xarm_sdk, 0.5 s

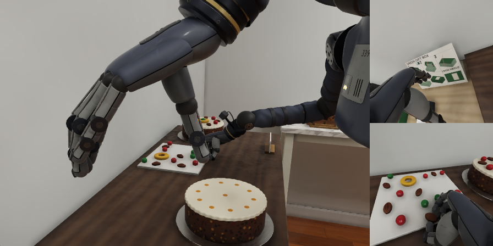R 481 -391 11, 36 39 -85, 73 -68 0, 15, tips 18 26 106, 17 68 107, 6 44 74, -10 40 66, -22 39 59. L 458 405 330, 0 0 -100, -95 -31 0, 96, tips 15 12 123, 21 -106 124, 4 -106 125, -13 -107 122, -28 -104 102. Base. Camera 371 680 440, 16 -95 -26, -98 -17 1
right.set_servo_cartesian([481.4, -390.6, 11.1, -179.7, -31.9, 46.9])
right.set_gripper_position(131)
right.move_thumb(17.5, 26.2, 105.9)
right.move_index(17.2, 68.4, 107.5)
right.move_middle(6.4, 43.6, 74.1)
right.move_ring(-9.8, 39.9, 65.7)
right.move_little(-21.6, 39.3, 59.2)
left.set_servo_cartesian([457.6, 404.9, 330.2, -179.9, -0.1, -72.0])
left.set_gripper_position(850)
left.move_thumb(15.1, 12.0, 123.1)
left.move_index(21.1, -105.7, 124.2)
left.move_middle(4.0, -106.2, 125.3)
left.move_ring(-12.5, -106.9, 121.5)
left.move_little(-28.1, -104.4, 102.2)
base.move(0.0, 0.0, 0.0)

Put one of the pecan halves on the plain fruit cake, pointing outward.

right.set_servo_cartesian([480.8, -390.1, 6.5, -179.8, -31.8, 46.9])
right.set_gripper_position(91)
right.move_thumb(17.5, 31.2, 105.9)
right.move_index(17.2, 63.4, 107.4)
right.move_middle(6.4, 43.6, 74.2)
right.move_ring(-9.8, 39.9, 65.8)
right.move_little(-21.5, 39.3, 59.3)
left.set_servo_cartesian([457.5, 404.9, 330.2, -179.9, -0.1, -72.0])
